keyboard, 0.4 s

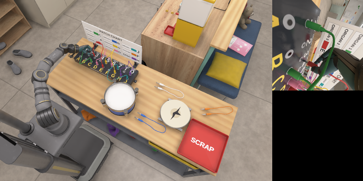R -340 1162 914, 81 47 -36, 41 0 91, 2, tips 13 28 104, 13 48 105, 6 38 52. Base. Camera 1259, 0 89 45, 100 0 0

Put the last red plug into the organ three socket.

> f6 s1 j1 x2
